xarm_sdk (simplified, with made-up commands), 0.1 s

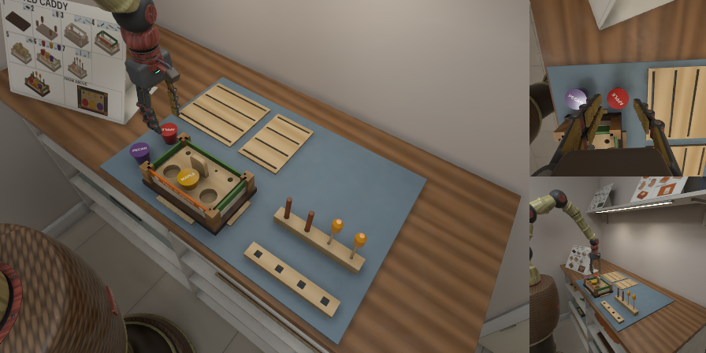R 460 361 99, 0 0 -100, 91 41 0, 62. Base. Camera 358 -326 695, 32 52 -79, 87 -49 3
arm.set_servo_cartesian([460.4, 360.9, 99.3, 179.9, 0.0, 114.2])
arm.set_gripper_position(400)
base.move(0.0, 0.0, 0.0)

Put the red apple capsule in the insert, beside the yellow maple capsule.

arm.set_servo_cartesian([460.9, 361.0, 97.2, 179.9, 0.0, 114.0])
base.move(0.2, 0.0, 0.0)
